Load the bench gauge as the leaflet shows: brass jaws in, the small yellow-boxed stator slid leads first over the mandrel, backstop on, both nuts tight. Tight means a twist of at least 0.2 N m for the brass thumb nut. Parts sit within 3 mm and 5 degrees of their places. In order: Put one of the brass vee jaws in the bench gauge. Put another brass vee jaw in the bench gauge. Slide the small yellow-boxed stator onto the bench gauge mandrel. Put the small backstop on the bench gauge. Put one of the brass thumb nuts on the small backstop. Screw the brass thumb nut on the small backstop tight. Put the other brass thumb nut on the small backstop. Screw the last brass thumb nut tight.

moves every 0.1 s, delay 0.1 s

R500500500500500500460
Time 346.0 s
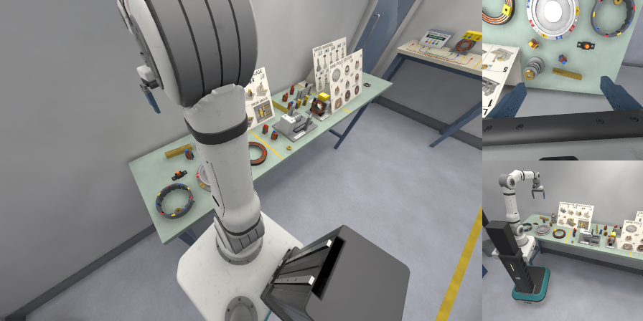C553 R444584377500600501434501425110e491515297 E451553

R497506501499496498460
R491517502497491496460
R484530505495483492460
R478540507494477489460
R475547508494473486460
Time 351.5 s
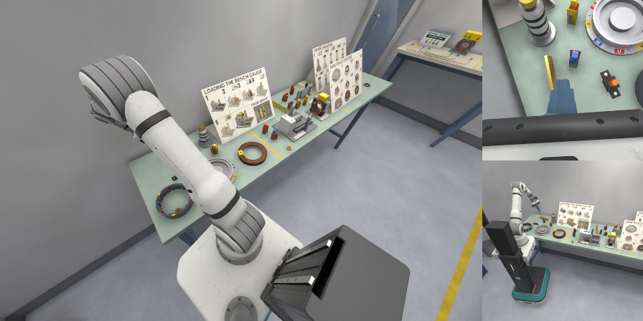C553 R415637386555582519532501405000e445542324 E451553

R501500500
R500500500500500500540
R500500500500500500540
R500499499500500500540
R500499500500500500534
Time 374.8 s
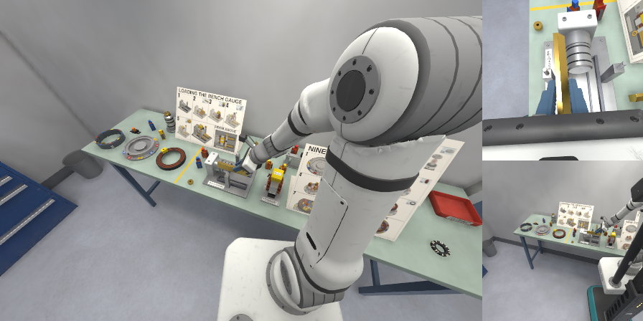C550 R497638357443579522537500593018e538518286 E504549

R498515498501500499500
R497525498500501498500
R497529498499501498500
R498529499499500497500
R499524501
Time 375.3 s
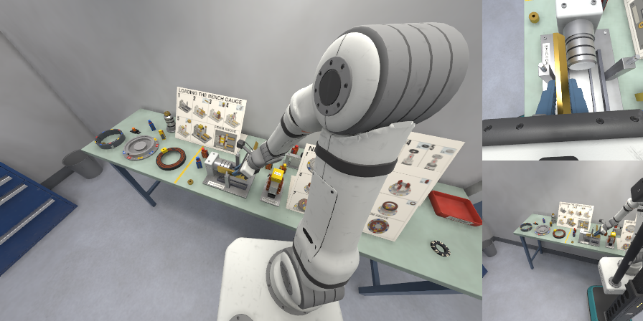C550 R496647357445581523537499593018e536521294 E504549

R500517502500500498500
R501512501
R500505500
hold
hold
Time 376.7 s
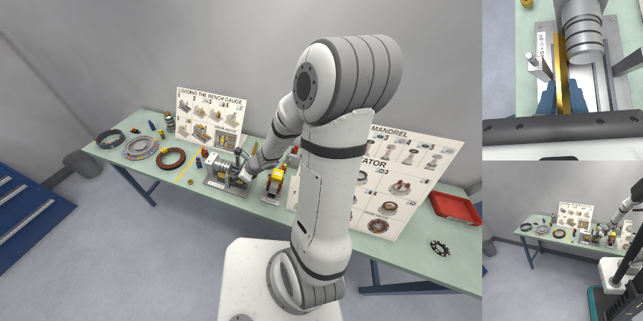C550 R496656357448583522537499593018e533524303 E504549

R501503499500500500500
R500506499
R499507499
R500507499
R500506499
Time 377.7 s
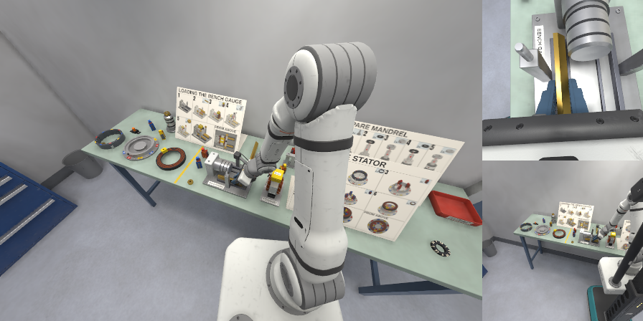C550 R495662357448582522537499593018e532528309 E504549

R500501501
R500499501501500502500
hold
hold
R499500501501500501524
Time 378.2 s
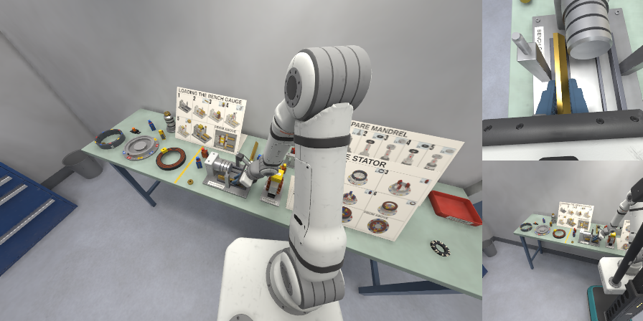C549 R495663357444579523537499593018e533529312 E504549

hold
hold
hold
R501500499
hold
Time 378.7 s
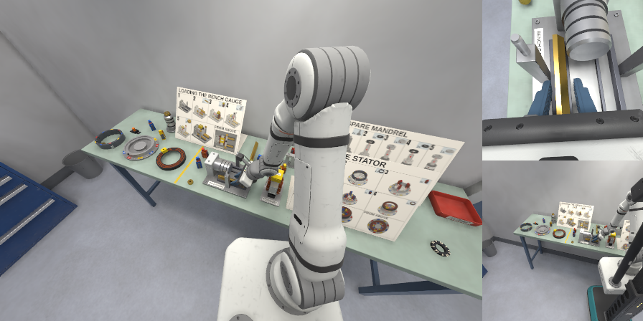C549 R495664358443579524537499593036e533529312 E504549

R501499499
R501494499499500500500
R502486498
R505476498
R508470497
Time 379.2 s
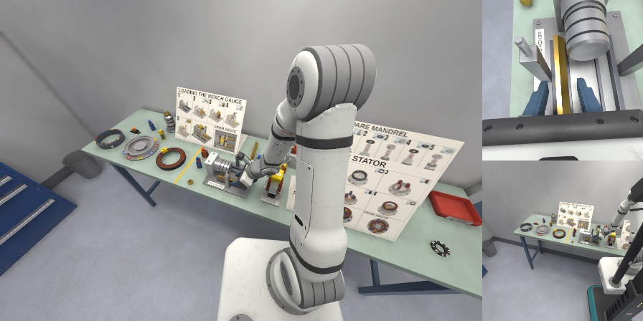C550 R495661357443579523537499593042e534528310 E504549

R510467498500497500500
R511468501500494500500
R510470507500490499500
R509472513500487498500
R508476519500482497500
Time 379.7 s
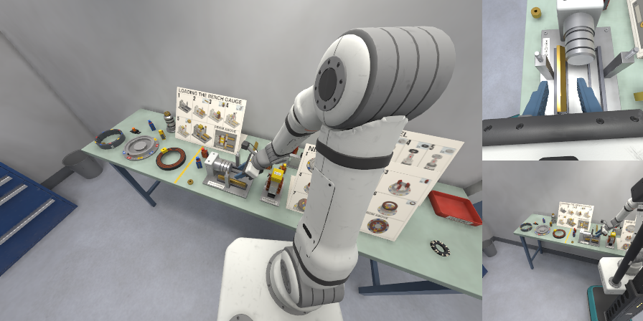C549 R500646358442579520530499595042e538521296 E504549

R509480525500477495500
R512484530500473493500
R514486533500471492500
R516489535501469492500
R516492537502468492500
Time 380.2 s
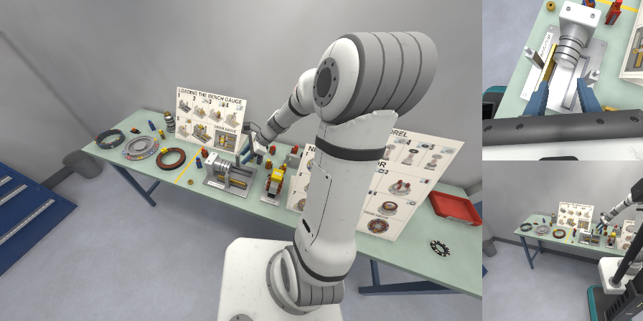C549 R506636370446584497491498600042e540524303 E504549

R516497540503467493500
R516501542504466493500
R517508544505464493500
R518514546506463493500
R518520547506463494500
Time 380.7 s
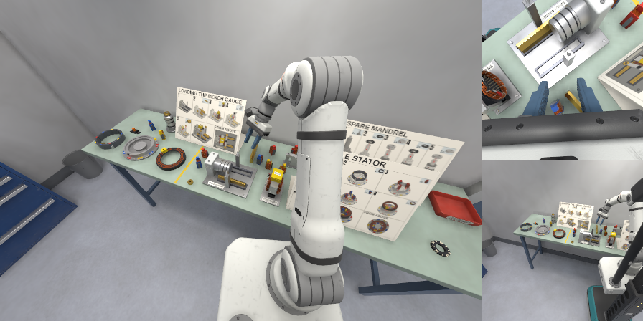C549 R514635390467591475437498578042e538536323 E504549

R517522546506465495500
R514522539506470496500
R510518531505476497500
R505511517503486499500
R502504507502494500500
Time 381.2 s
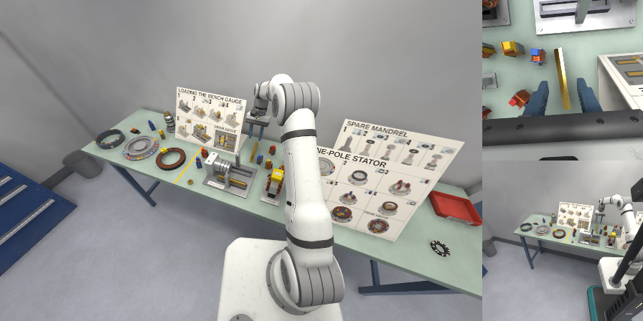C550 R522645411490595471405500533042e535555341 E504549

hold
R500499499
hold
hold
R500510500500501500500
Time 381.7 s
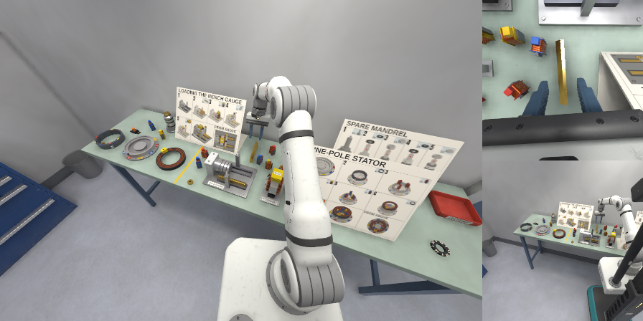C550 R523646413492596472404500527042e534556342 E504549

R500521499
R501533499500501499500
R501536499500501499500
R501535499
R501531499500501500500
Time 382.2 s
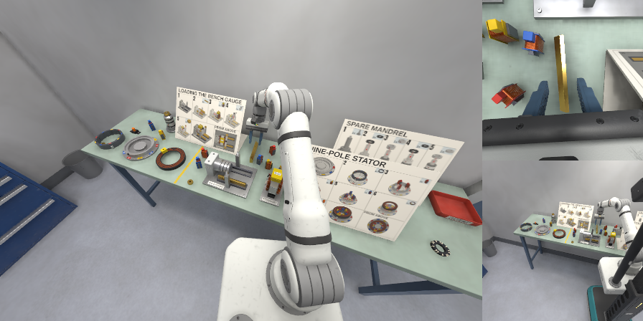C549 R523657412492596472404501529042e534560345 E504549

R501523499
R501516499
R500507500
hold
hold
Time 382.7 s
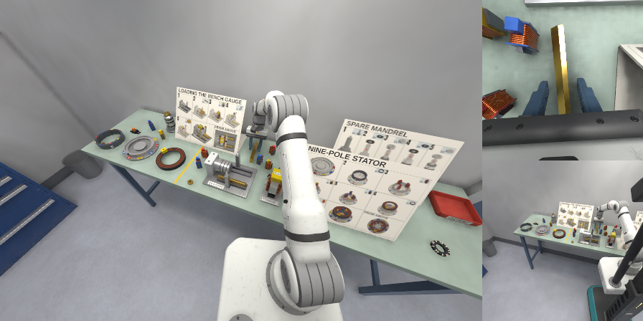C550 R524668412492596472404501529042e534565348 E504549

hold
hold
R500500500500500500460
R500500500500500500460
R500500500500500500460
hold
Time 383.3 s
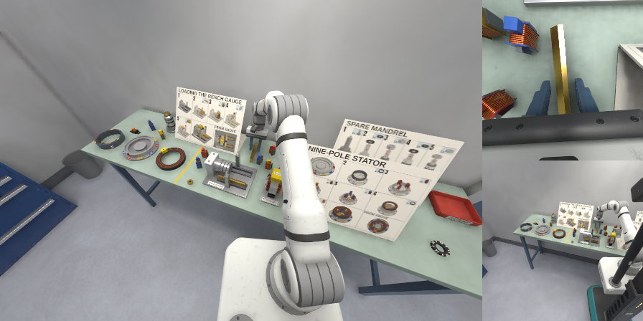C549 R523668412492596472404501529031e534565348 E504549

hold
hold
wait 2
R500496500
R500491500
R500481499500501500500
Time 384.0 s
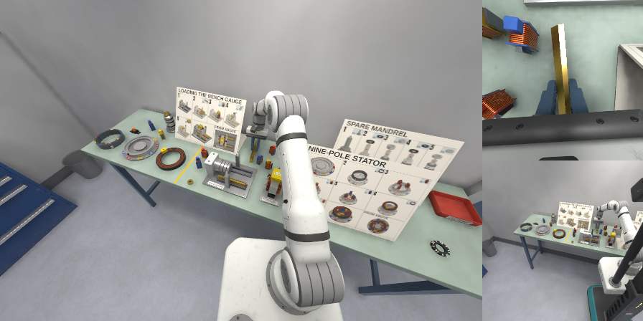C550 R523667412492596472404501529018e534565347 E504549

R499469498500502500500
R498457496500505500500
R496450494500508500500
R494446490500512500500
R492443485500517500500
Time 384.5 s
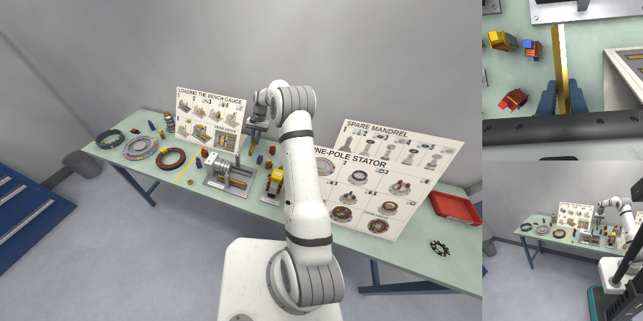C550 R522650410490596473407501537018e534557342 E504549

R491441481500521500500
R489440478500525501500
R488443475500529501500
R486448473499533500500
R485457470499536500500
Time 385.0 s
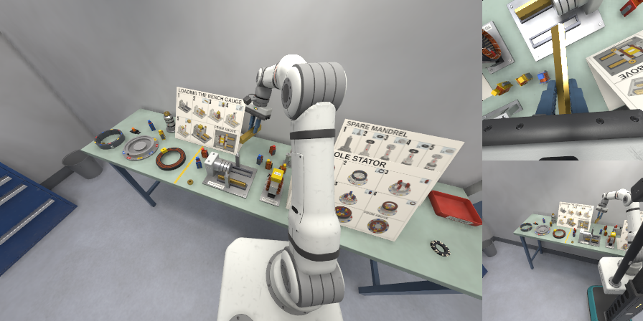C550 R517623400480596481431500572018e536539325 E504549

R483471468500538500500
R483488466500540500500
R483505466499541500500
R485521469499539501500
R487533472500536501500
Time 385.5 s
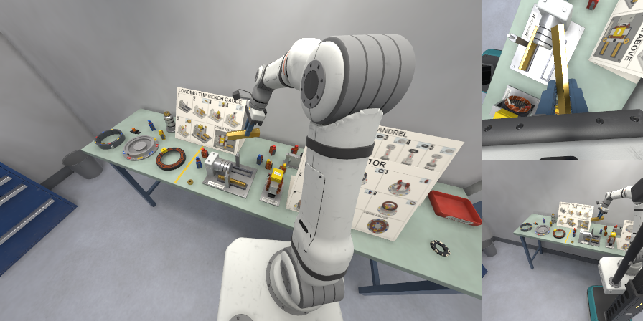C549 R508616385472596498492500600018e536524302 E504549

R490539475500531500500
R492540478500525500500
R495535485500517500500
R498527492500509501500
R500515497500504501500
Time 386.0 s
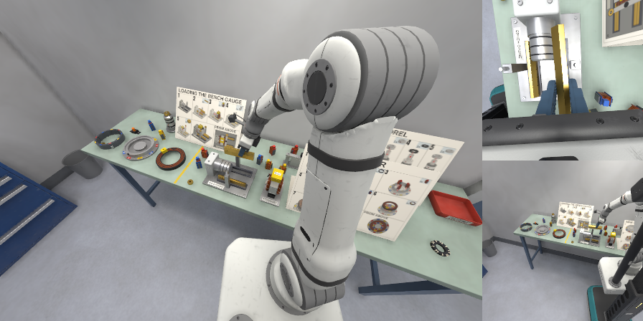C550 R504635375474596511536499593018e534521295 E504549

R500506499
R500499499500500500500
hold
hold
R500506501
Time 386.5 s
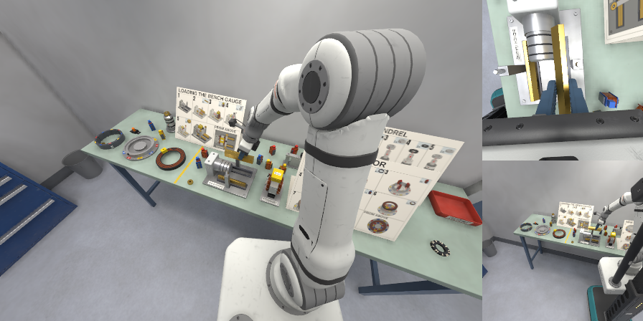C550 R503638374474596511537499593018e533522297 E504549

R500515501
R499525502500500499500
R499529502
R498528501500499498500
R499524499499499498500
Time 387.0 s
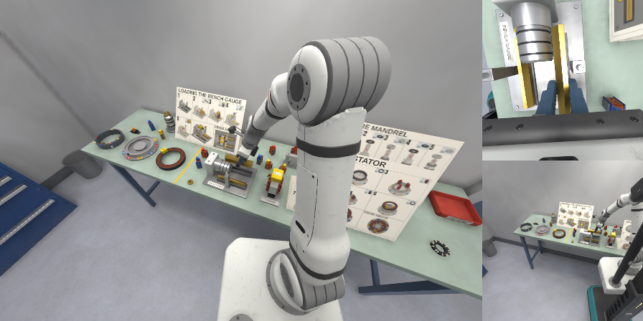C550 R503649375475596511537499593018e532525304 E504549

R498517499499500498500
R499511498
R499504499
R500500499
hold
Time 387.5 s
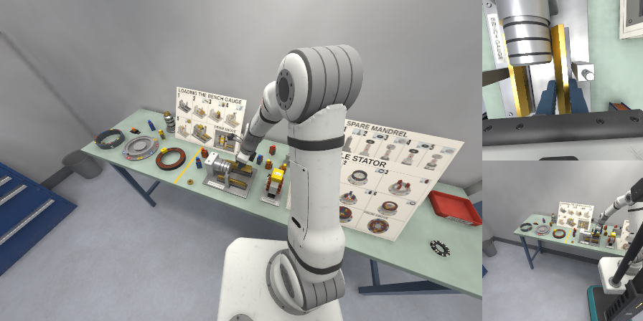C550 R502657375478597510537499593018e529529310 E504549

hold
R501500499
R500503499501500500500
R500506499
R500506500
R501506500500500500500
R501505501
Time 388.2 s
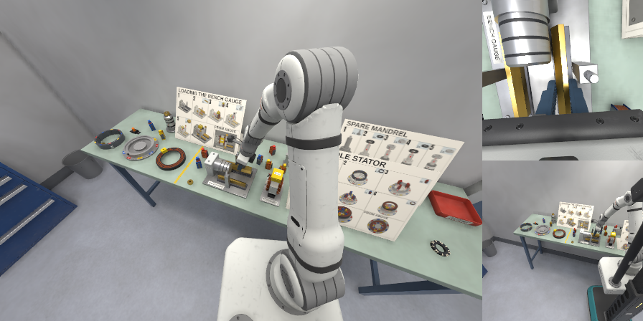C550 R502660375478597510537498593018e529530312 E504549

R499505501
R498504501501500501500
R498503501502500503500
R499502501502500504500
R500501500502500505500
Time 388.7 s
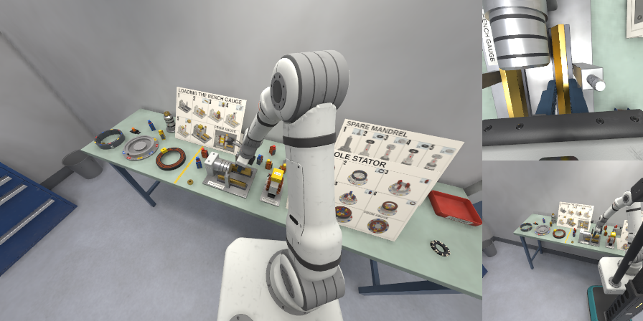C550 R502663375477597511537499593018e528531314 E504549

R501500500502500504500
hold
R500498500
hold
hold
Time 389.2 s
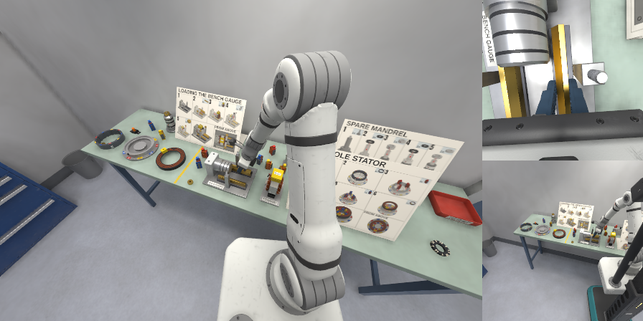C549 R502664375473595512537499593018e529532315 E504549

R500500501501500500540
R500500501501500500540
R500500501500500500540
R500501500500500500540
R500500499500500500536
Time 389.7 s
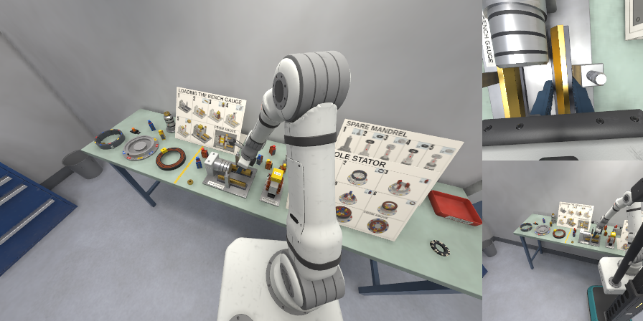C549 R502664375473595513537498593032e529532315 E504549

hold
hold
hold
hold
hold
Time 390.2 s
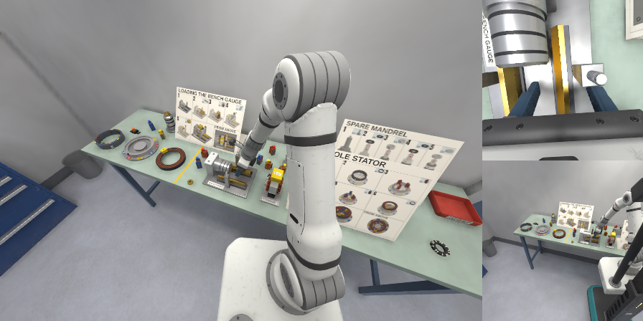C549 R502664375473595513537498593068e529532315 E504549

R501496499
R502490499
R504481498500500501500
R508472497
R511467495500496500500
R513467493500490500500
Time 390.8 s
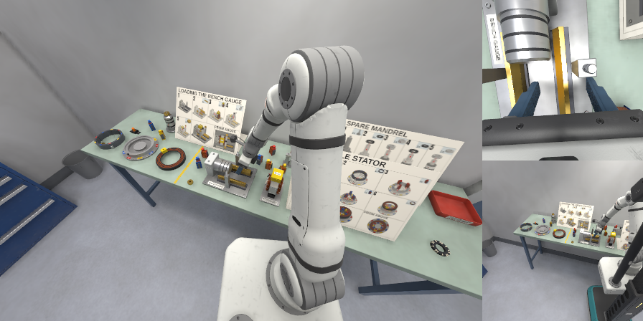C550 R503658374472595513537498593068e531528310 E504549

R514470491500482499500
R514474490500475499500
R513478489500467499500
R511483488500459500500
R511486487500454500500
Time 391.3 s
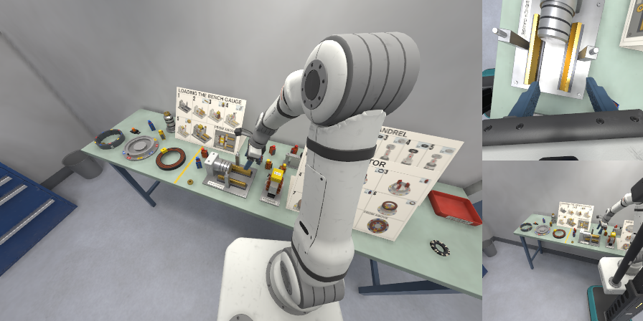C549 R510643370471596503504498600068e536523301 E504549

R512487487500452500500
R513488487500452499500
R514488487500452499500
R514489487500452500500
R514489488500452500500
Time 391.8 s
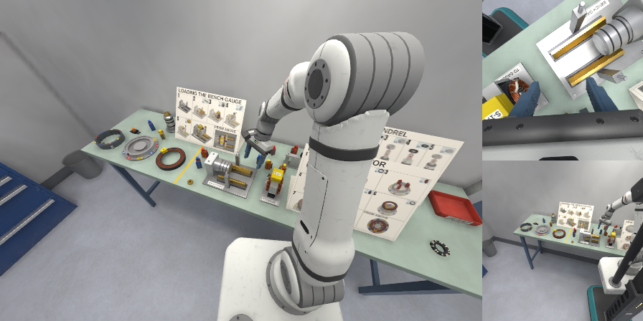C550 R516637363478596481430498571068e537523301 E504549

R514490489500453499500
R514491490500453499500
R515491490500452499500
R515492491500452500500
R515493491500452500500
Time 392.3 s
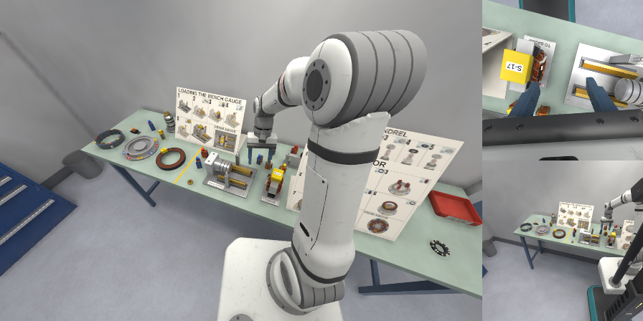C549 R523632358500596472400499496068e535522299 E504549

R515493492500452500500
R514494492501452500500
R514495493501452500500
R513495493501452500500
R513496494500452500500
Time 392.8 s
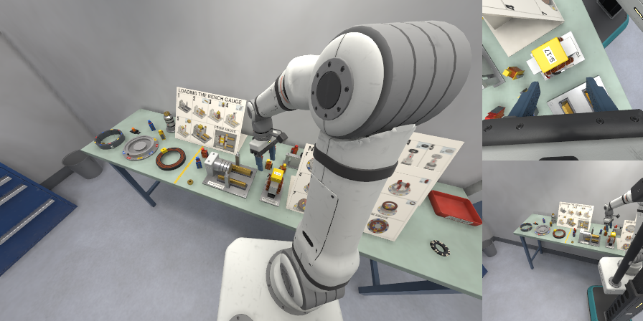C549 R530629354521596482436499423068e535519290 E504549

R513497494500452500500
R512498495500452500500
R511498495501452501500
R510498494500452501500
R509499493500453501500
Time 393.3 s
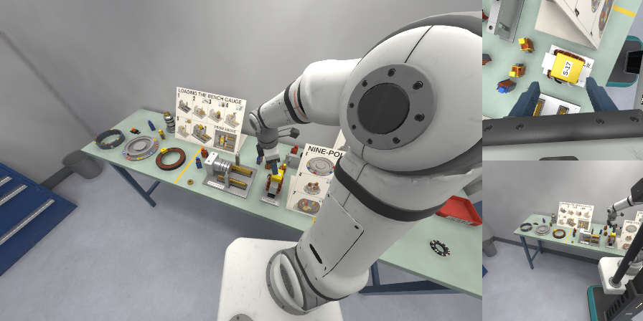C549 R536627351527596503514499401068e538516276 E504549

R508499493500454501500
R508500493500455500500
R508499494501458500500
R506500495501464500500
R504500496501472500500
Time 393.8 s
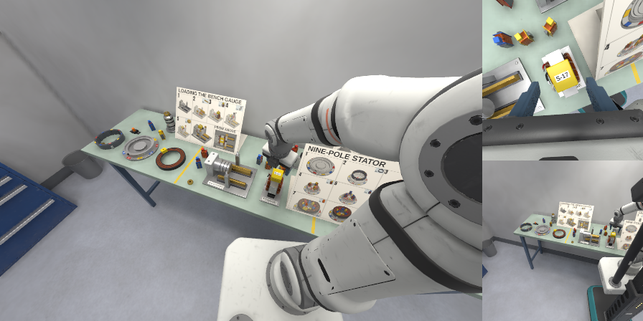C549 R540627348516596521580500440068e541515261 E504549

R502500497500482500500
R501499499500492500500
hold
hold
R500500500500500500500
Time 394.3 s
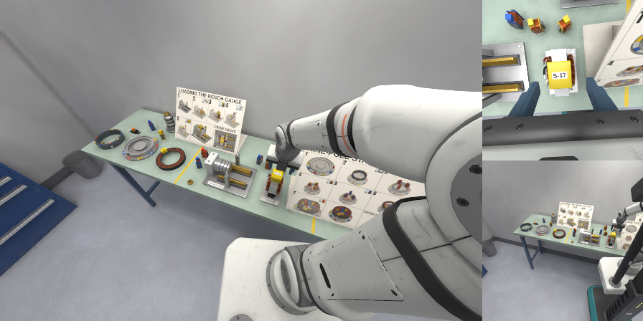C549 R541627347510596526593500464068e542515257 E504549

hold
R500504502
R500511505
R500519508500501500500
R500524509
R500525507
R500524505
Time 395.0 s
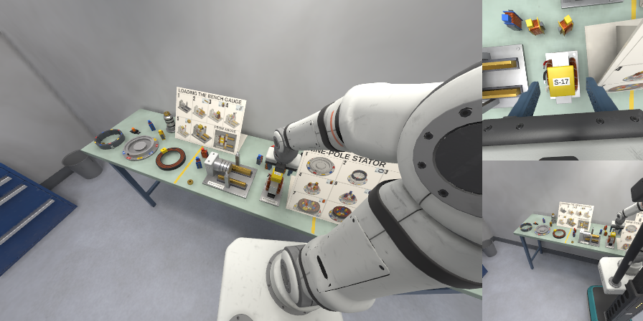C549 R541633349510596526593500463068e541515264 E504549

R500519503501501500500
R500514501
R500508500
hold
hold
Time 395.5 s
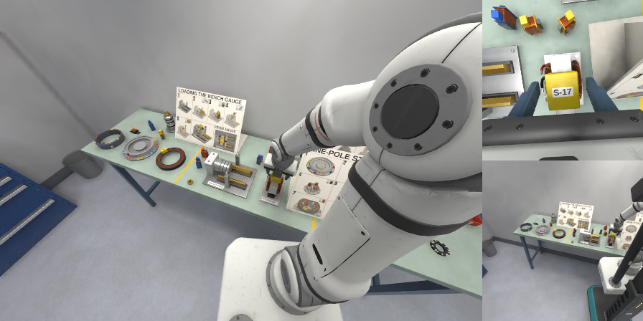C549 R541642350510596526593500463068e540516274 E504549

hold
R500500500500500500460
R500500500500500500460
R500500500500500500460
R500500500500500500460
R500500500500500500460
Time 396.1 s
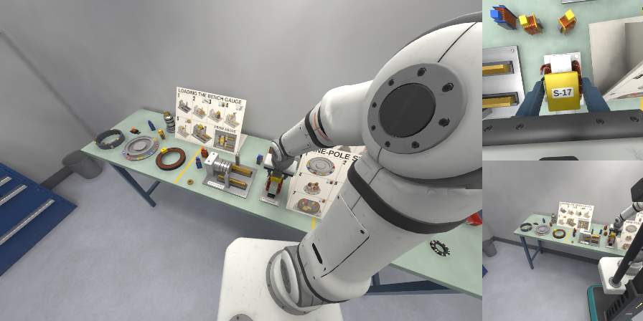C549 R541643351510596526593500463050e540516274 E504549

R500500500500500500490
R500500500500500500490
R500500500500500500490
R500496500
R500491500
R497483502
R490474504
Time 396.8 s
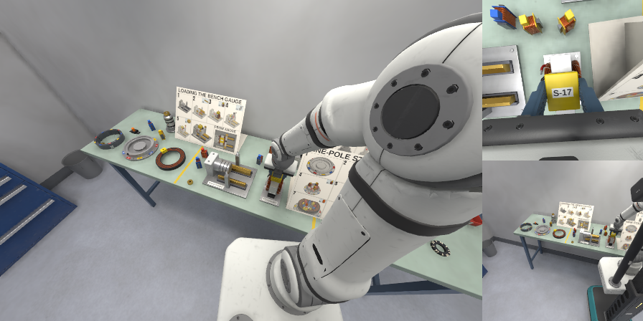C550 R541642350510596525593500463044e540516273 E504549

R479472508
R469471512501499500500
R459478516
R450487518
R447497518
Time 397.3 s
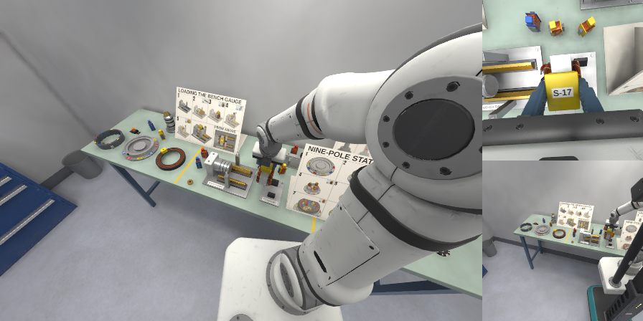C550 R528631356510596525593500463044e539515270 E504549

R448500518
R457502514501500500500
R468502510
R481502505
hold
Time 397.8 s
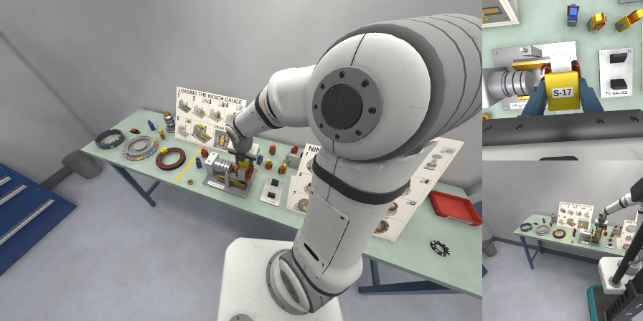C550 R507634364510596526593500463044e532518282 E504549

hold
R500494499
hold
hold
R498498501
